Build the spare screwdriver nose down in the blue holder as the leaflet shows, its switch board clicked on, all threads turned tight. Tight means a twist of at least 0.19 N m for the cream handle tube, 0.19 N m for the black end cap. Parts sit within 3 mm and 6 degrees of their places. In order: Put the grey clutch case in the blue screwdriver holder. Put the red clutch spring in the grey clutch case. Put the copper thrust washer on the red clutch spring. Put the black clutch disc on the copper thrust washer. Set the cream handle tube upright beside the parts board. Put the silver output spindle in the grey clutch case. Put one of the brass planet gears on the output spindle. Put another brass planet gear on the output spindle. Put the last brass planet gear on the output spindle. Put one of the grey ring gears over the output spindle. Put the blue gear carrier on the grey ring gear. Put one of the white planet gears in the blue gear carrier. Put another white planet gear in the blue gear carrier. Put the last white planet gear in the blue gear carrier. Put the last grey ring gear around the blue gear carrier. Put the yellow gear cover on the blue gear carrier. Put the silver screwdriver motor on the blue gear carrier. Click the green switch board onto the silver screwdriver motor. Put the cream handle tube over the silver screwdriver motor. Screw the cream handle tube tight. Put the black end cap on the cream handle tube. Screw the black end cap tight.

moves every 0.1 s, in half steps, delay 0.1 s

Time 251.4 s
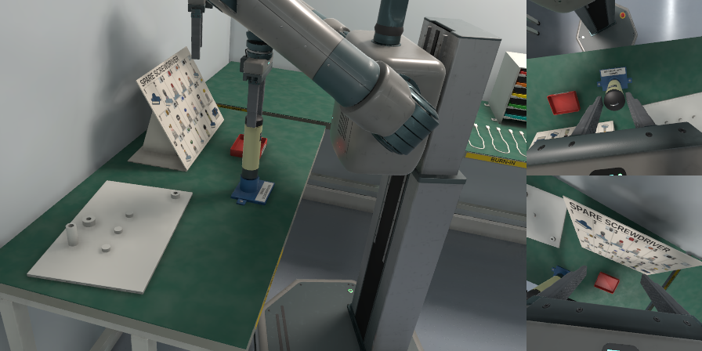C529 R460594606500600500493500600128e510553668 L507619539500600500491500400056e492519462

hold
hold
L503498497
hold
hold
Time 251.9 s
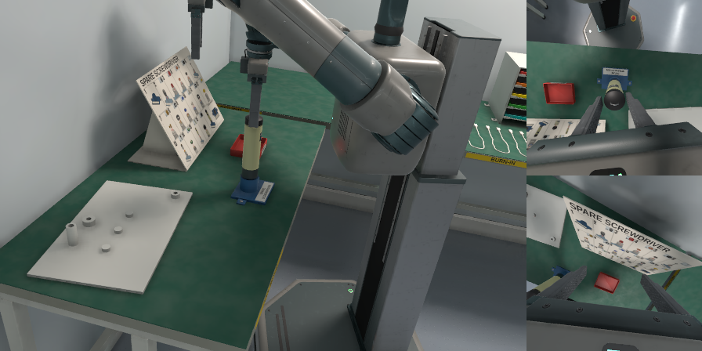C529 R460594606500600500493500600128e510553668 L507619539500600500497500400056e492518462

L503498497
hold
hold
L503498497500500500484
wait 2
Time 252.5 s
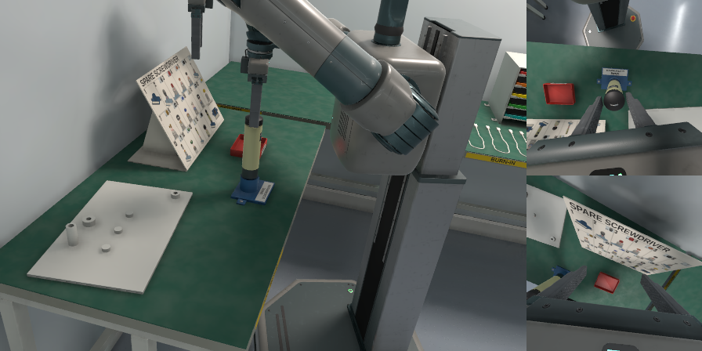C529 R460594606500600500493500600128e510553668 L507619539500600500497500400047e492518461

hold
hold
L502500499501534502500
L502500499501582502490
L502500499500622500500
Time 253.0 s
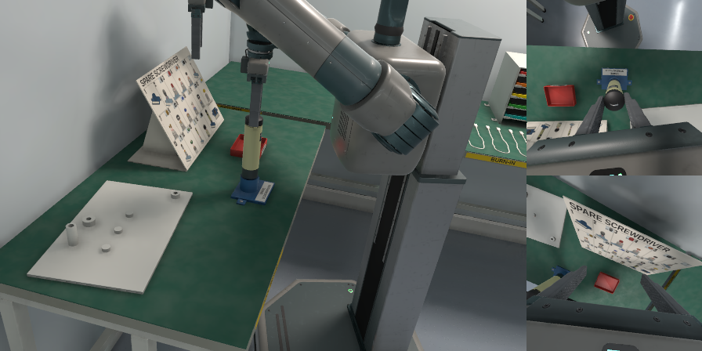C529 R460594606500600500493500600128e510553668 L507619539500600500479500402046e491521461

L501500497500640500500e461564490
L501500497500644500500
L502500499501646502500
L502500499501648502500
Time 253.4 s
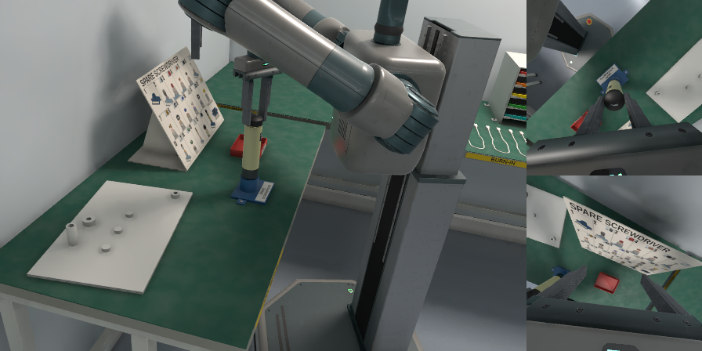C529 R460594606500600500493500600128e510553668 L507619538500600500414500449046e485531459

L502500499500648500500
L502500499500648500500e476558497
L502500499500646500500
L504500499500648500500
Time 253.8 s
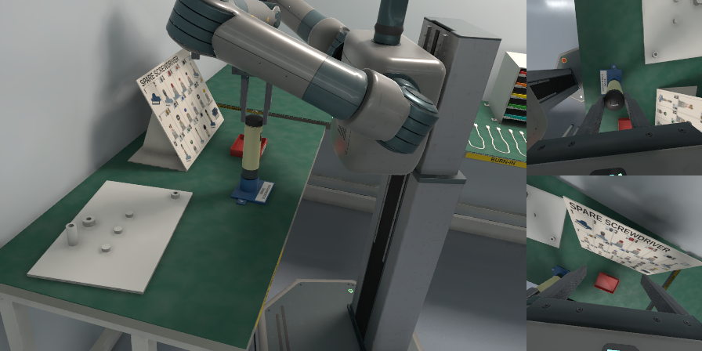C529 R460594606500600500493500600128e510553668 L507619539500600500405500532046e480541459

L504500499500648500500
L504500499500648500500
L504500499500646500500e484552501
L504500499500648500500
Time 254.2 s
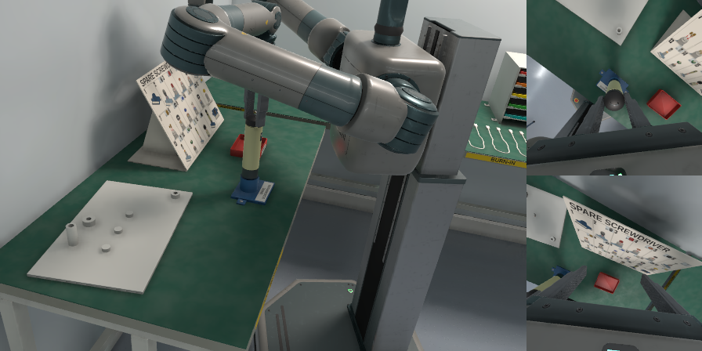C529 R460594606500600500493500600128e510553668 L507619539499600500463500593046e477550460

L504500499500648500500
L504500499500648500500
L504500499500646500500
L503500497500646500500e492546507
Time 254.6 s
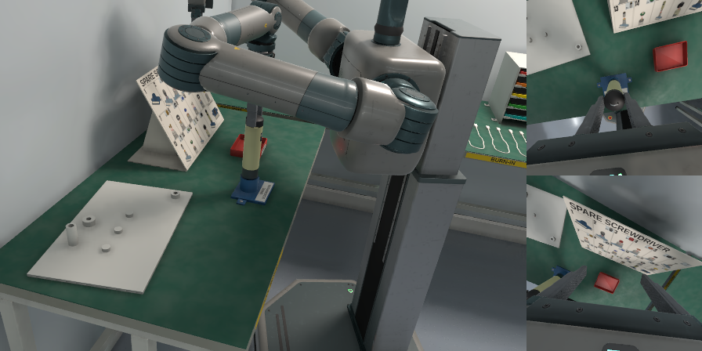C529 R460594606500600500493500600128e510553668 L507619539499600500547500589046e475559461

L503500497498648501500
L503500497498648501500
L502500499498646501500
L501500497498614501500
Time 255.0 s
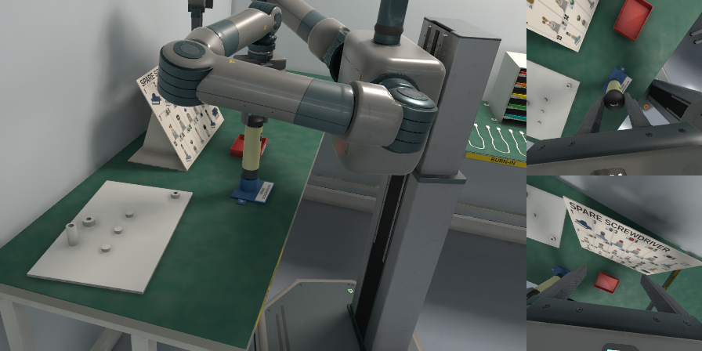C529 R460594606500600500493500600128e510553668 L507619539499600500597501522046e474566462

L501498497500566500500
L503498497500526500500
hold
hold
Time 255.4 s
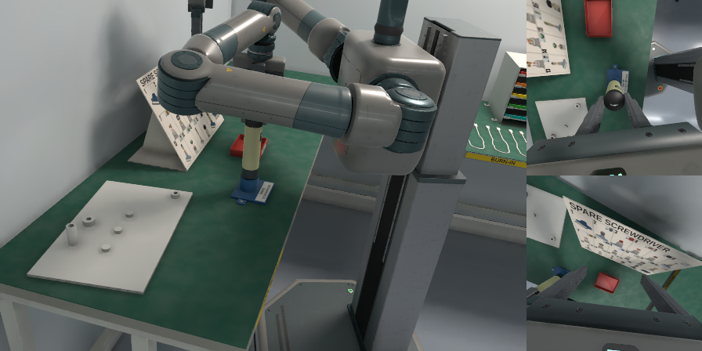C529 R460594606500600500493500600128e510553668 L507619539500600501600500493046e473569463

hold
L501498497500500500510
L501498497500500500509
hold
hold
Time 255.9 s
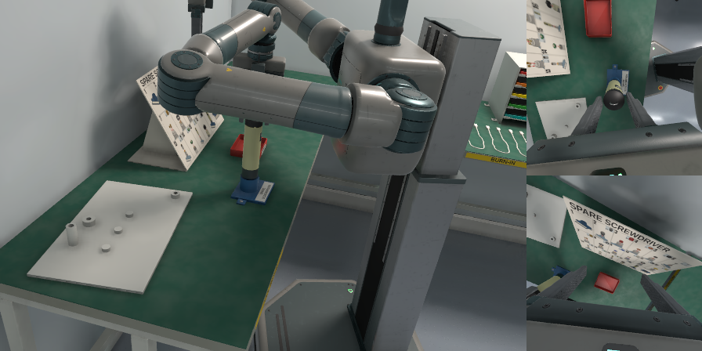C529 R460594606500600500493500600128e510553668 L507619539500600501600500493055e473569463

L504500499500486500500e503478497
L504500499500446500500e508444487
L504498499500404500500
L501498497500374500500e511438484
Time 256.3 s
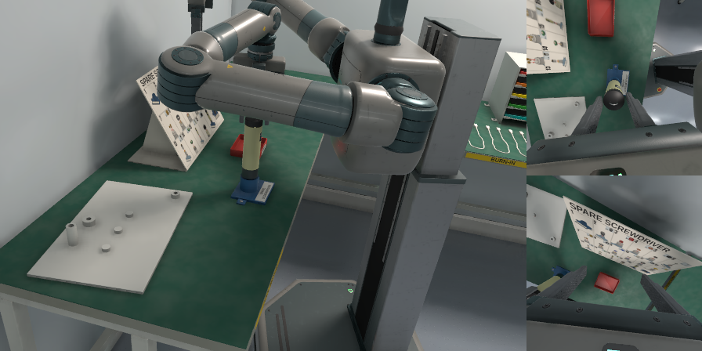C529 R460594606500600500493500600128e510553668 L507619539500600500600500510055e474562462

L502496499502362499500
L501498497502360499500
L502498499502362499500
L501498497502366499500
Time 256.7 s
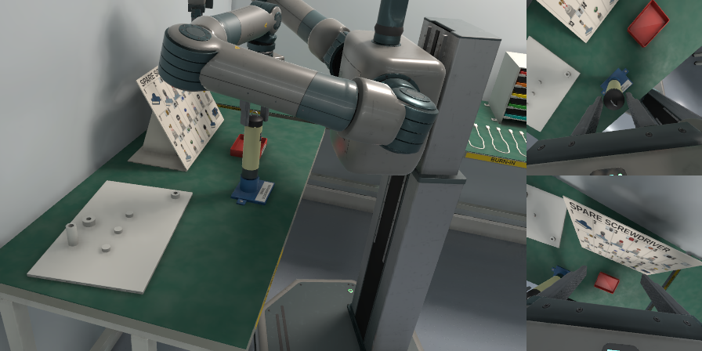C529 R460594606500600500493500600128e510553668 L507619539499600500563500578055e476554460

L502498499502368499500e507476496
L503498497502366499500
L504498499501364497500
L503498497500360500500
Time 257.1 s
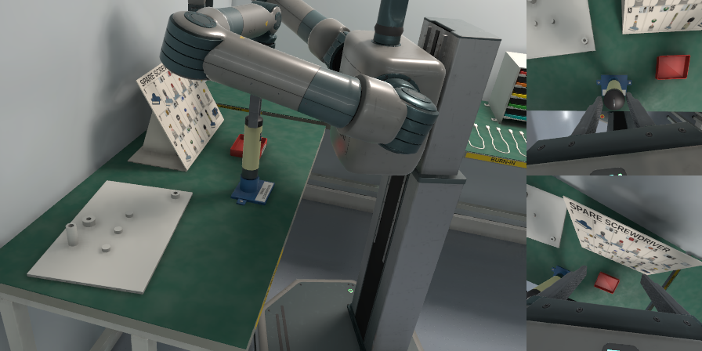C529 R460594606500600500493500600128e510553668 L507619539499600500490500599055e478548459

L502498499500360500500e516450497
L502498499500360500500
L502498499502360499500
L501498497502360499500
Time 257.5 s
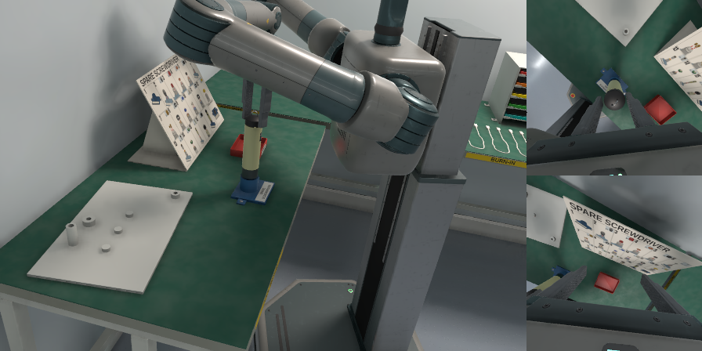C529 R460594606500600500493500600128e510553668 L507619539500600499420500560055e481540459

L503498497502360499500e525446498
L503498497502360499500
L504498499500360500500
L504498499500360500500
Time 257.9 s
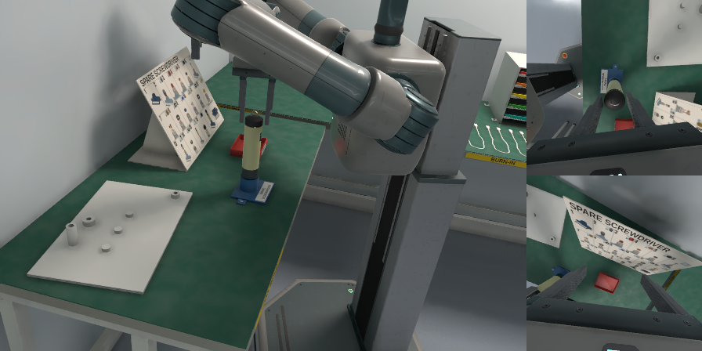C529 R460594606500600500493500600128e510553668 L507619539500600500402500482055e485530459

L502498499500360500500e533442510
L501498497502360499500
L501498497501358502500
L503498497500358500500
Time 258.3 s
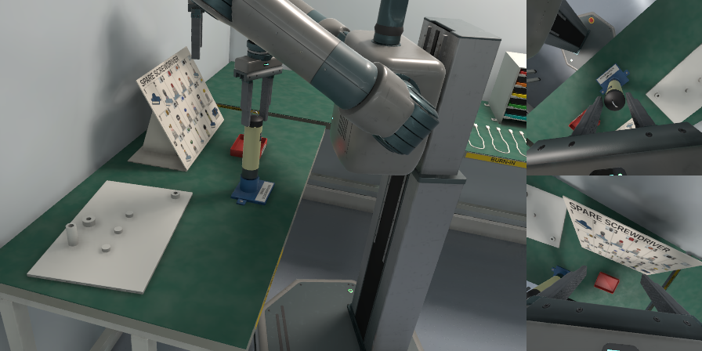C529 R460594606500600500493500600128e510553668 L507619539500600500446500416055e491520461

L502498499500360500500
L502498499500360500500e550436526
L502498499500368500500
L501498497500406500500
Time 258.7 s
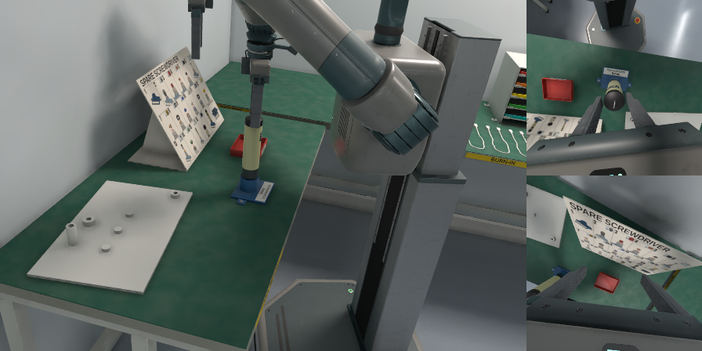C529 R460594606500600500493500600128e510553668 L507619539500600500525500403055e500509465

L503498497501450502500
hold
hold
L502500499
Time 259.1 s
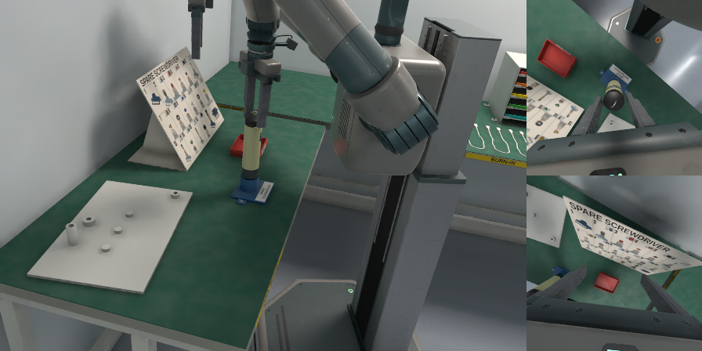C529 R460594606500600500493500600128e510553668 L507619539499600500554500416055e503506467

hold
L502498499500500500484
hold
hold
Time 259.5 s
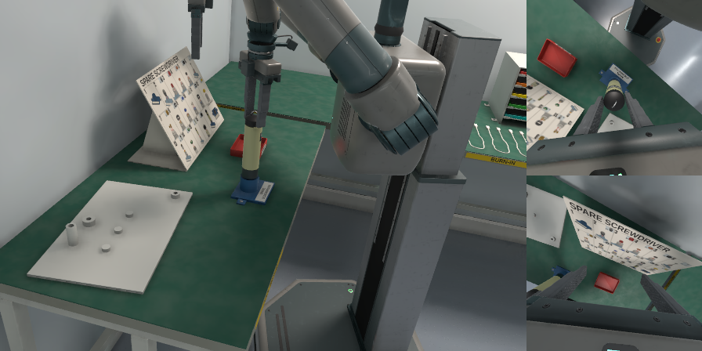C529 R460594606500600500493500600128e510553668 L507619539499600500554500416047e503506467

hold
L503498497500524500500
L503498497500568500490
L503498497500608500500
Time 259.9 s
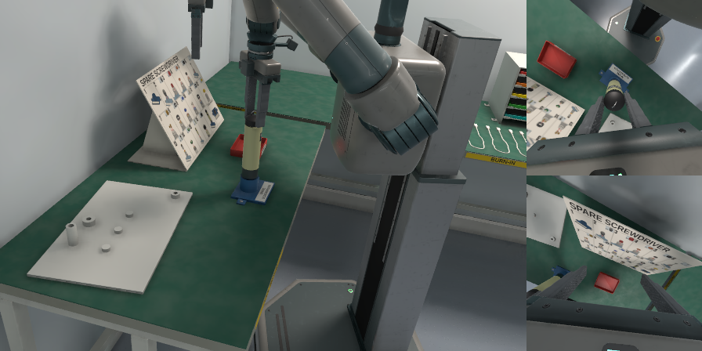C529 R460594606500600500493500600128e510553668 L507619539499600500543500410047e501507466

L501498497500630500500
L501498497500636500500
L502498499500636500500
L502498499498638501500e456564487
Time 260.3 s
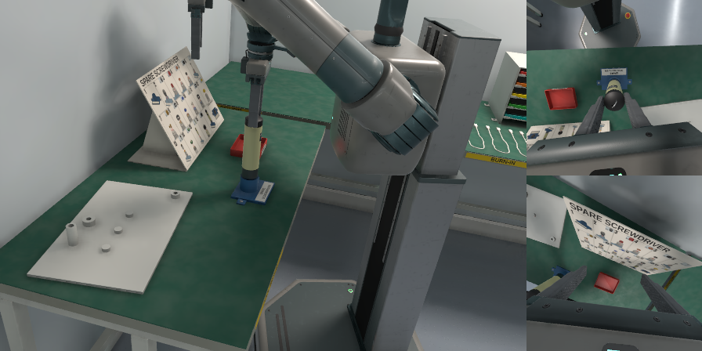C529 R460594606500600500493500600128e510553668 L507619539500600500467500406047e492519461

L502498499498638501500
L502498499500638500500
L501498497500638500500
L501498497500638500500e468560492
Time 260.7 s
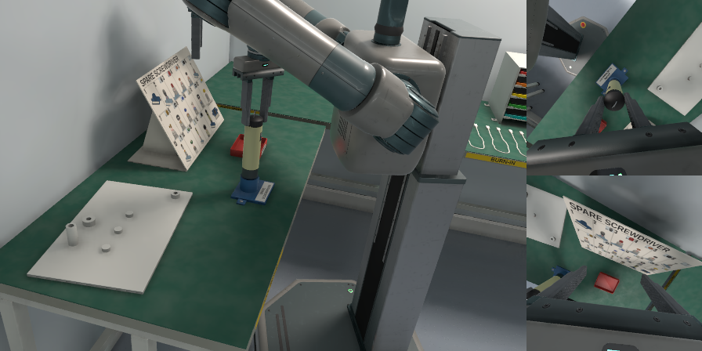C529 R460594606500600500493500600128e510553668 L507619539500600500409500458047e485529460

L504498499500638500500
L504498499500638500500
L504498499500638500500
L504498499500638500500e479554499
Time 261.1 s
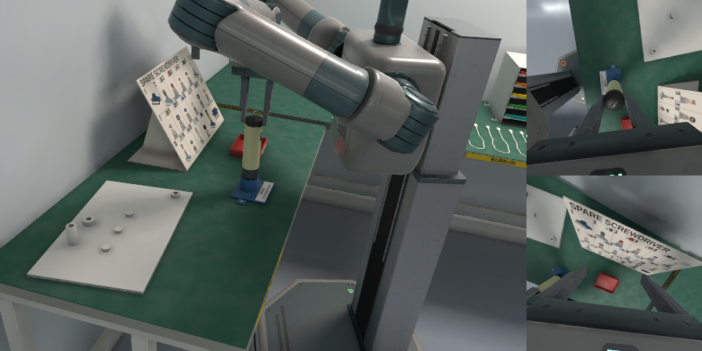C529 R460594606500600500493500600128e510553668 L507619539500600500407500537047e481539459

L502498499500638500500
L504498499500638500500
L504498499500638500500
L504498499500640500500e484552503
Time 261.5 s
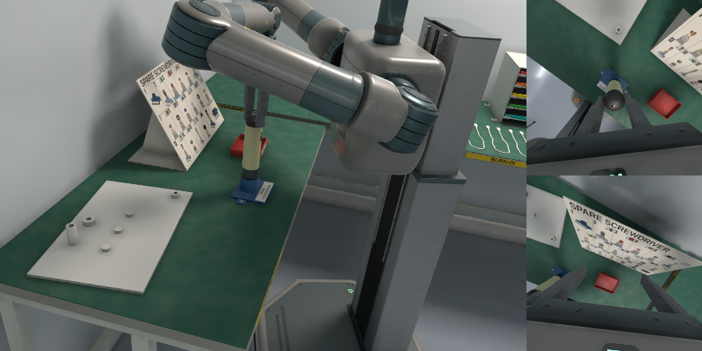C529 R460594606500600500493500600128e510553668 L507619539500600500463500593047e478548459

L503498497500640500500
L501498497500638500500
L503498497500638500500e489546504
L502498499500614500500
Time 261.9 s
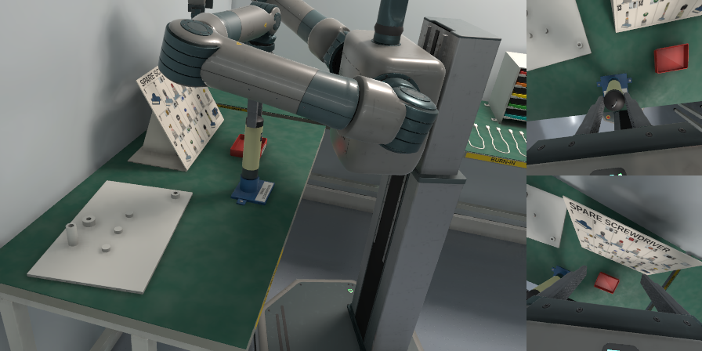C529 R460594606500600500493500600128e510553668 L507619539500600500542500591047e475556460

L504498499500572500500
hold
hold
hold
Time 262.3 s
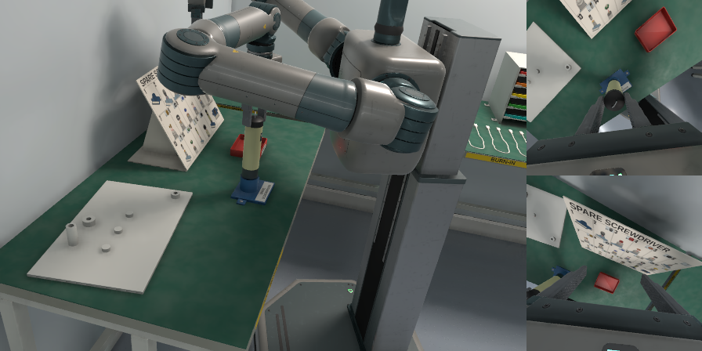C529 R460594606500600500493500600128e510553668 L507619539500600500568500574047e475558461

hold
L504498499500514500500
L504498499500526500500
L502498499500538500500
L501498497500540500500
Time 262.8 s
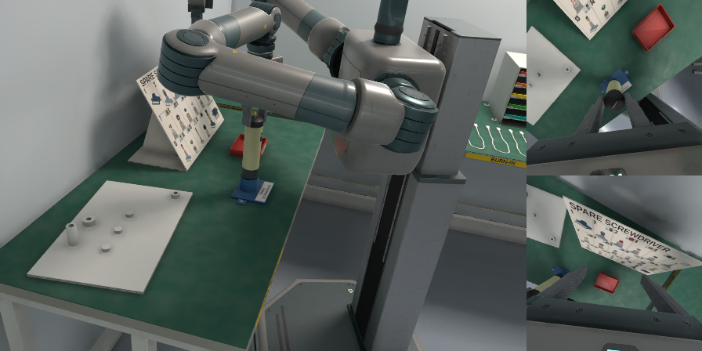C529 R460594606500600500493500600128e510553668 L507619539500600500574500567047e475559461

L501498497500540500500
L503498497500540500500
L503498497500542500500
L503498497500540500500
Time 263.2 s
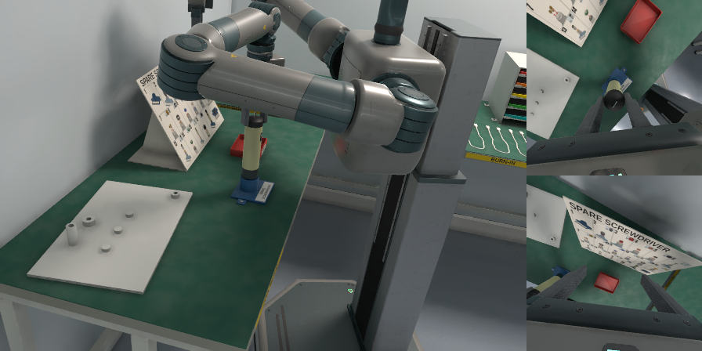C529 R460594606500600500493500600128e510553668 L507619539500600500588500548047e474562461

L503498497500534500500
L504498499500526500500
L501498497500496500500
hold
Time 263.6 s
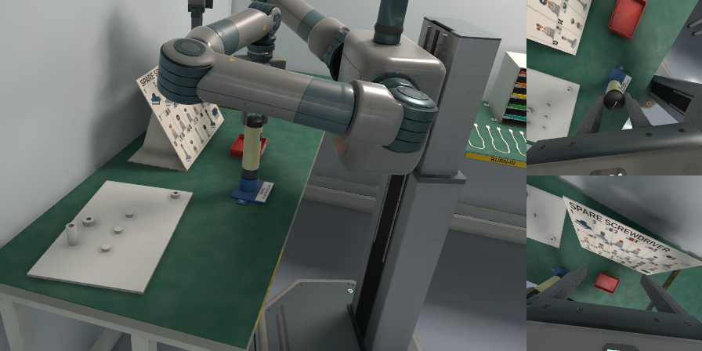C529 R460594606500600500493500600128e510553668 L507619539500600500595500532047e474563462

hold
hold
hold
L504498499500498500515
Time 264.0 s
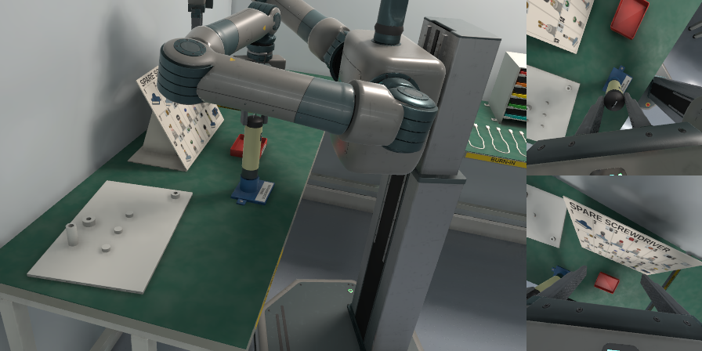C529 R460594606500600500493500600128e510553668 L507619539500600500593500537047e474563461

hold
hold
hold
L501494497500500500504
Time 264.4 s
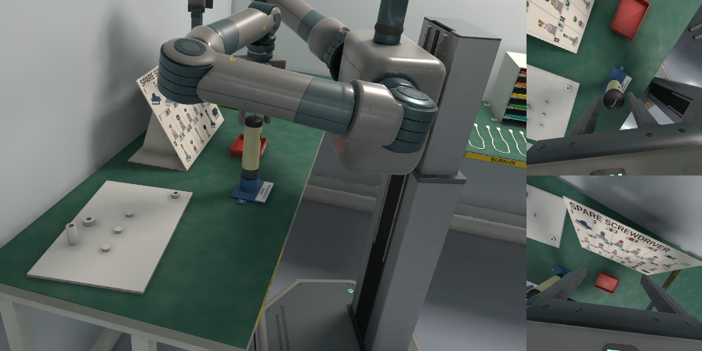C529 R460594606500600500493500600128e510553668 L507619539500600500592500538062e474563462

L501474497
L501450497500500500505
L504426499
L504412499500500500506e516426492
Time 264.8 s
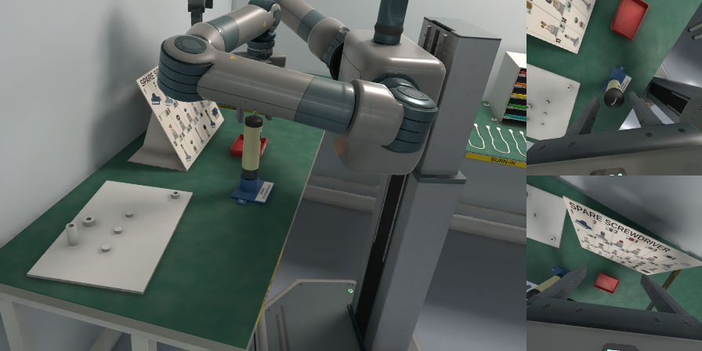C529 R460594606500600500493500600128e510553668 L507614539500600500592500538071e475559462

L504406499e521420493
L503406497500500500503e522422491
L503414497e524426490
L501430497e527426487
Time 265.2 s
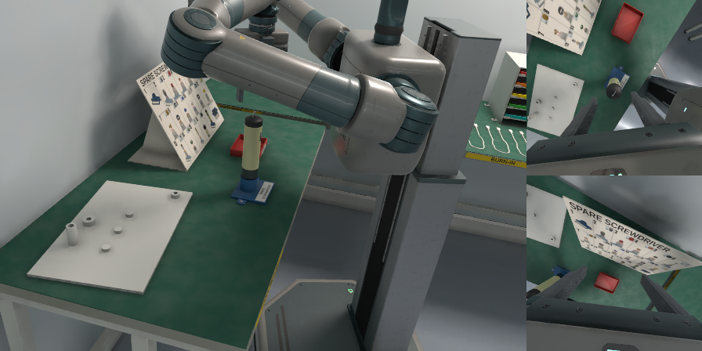C529 R460594606500600500493500600128e510553668 L507599539500600500592500538080e479545460

L502454499e520448489
Le511474494
hold
hold
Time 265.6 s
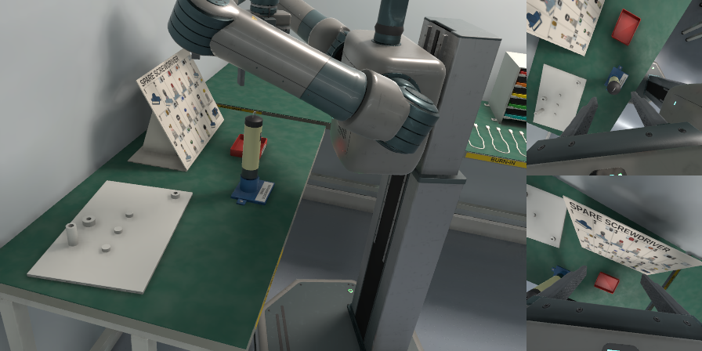C529 R460594606500600500493500600128e510553668 L507592539500600500592500538080e481538459

hold
hold
hold
hold
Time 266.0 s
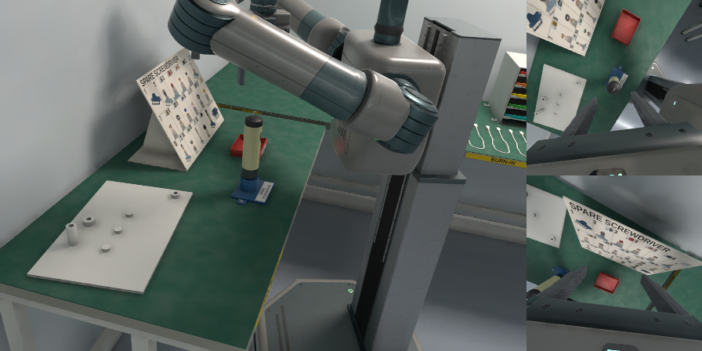C529 R460594606500600500493500600128e510553668 L507592539500600500592500538080e481538459

hold
hold
hold
hold
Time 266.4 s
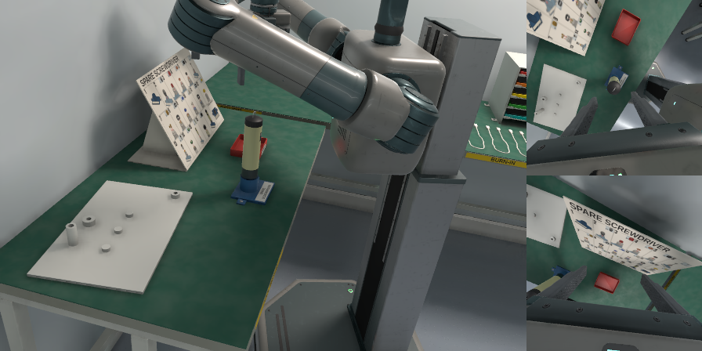C529 R460594606500600500493500600128e510553668 L507592539500600500592500538080e481538459

done
